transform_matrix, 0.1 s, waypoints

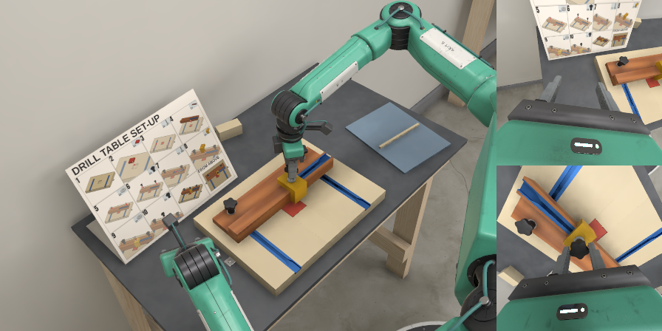R 584 -180 963, 0 0 -100, -50 87 0, 37. L 719 185 1019, 53 -52 -67, -71 -70 -2, 70. Base. Camera 251 758 2013, 31 -62 -72, -93 -37 -7
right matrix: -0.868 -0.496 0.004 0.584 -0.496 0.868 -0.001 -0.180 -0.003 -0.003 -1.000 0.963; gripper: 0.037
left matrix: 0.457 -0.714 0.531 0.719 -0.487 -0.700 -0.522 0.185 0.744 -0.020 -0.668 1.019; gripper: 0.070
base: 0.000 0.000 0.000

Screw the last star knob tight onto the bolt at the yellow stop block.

right matrix: -0.868 -0.496 0.004 0.585 -0.496 0.868 -0.002 -0.181 -0.003 -0.004 -1.000 0.965; gripper: 0.027
left matrix: 0.457 -0.714 0.531 0.718 -0.487 -0.700 -0.522 0.185 0.744 -0.020 -0.668 1.019
base: 0.000 -0.001 0.000
